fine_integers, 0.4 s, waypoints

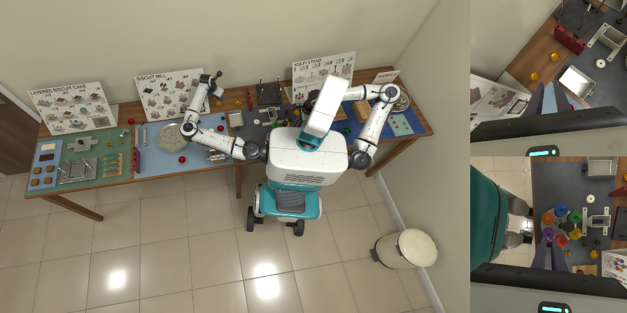R 293 3 1012, -1 16 -99, 100 8 0, 12. L 505 457 964, 33 -18 -93, -47 -88 0, 26. Base. Camera -494 247 2175, 45 6 -89, 10 -100 -2
29347,348,101154,-20448,-22231,-1662,1230,50527,45652,96398,29025,-7311,5620,2554,0,0,0

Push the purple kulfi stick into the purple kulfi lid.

29227,1238,99527,-20296,-22061,-1896,31,50533,45662,96422,29025,-7313,5619,2554,2,-2,3
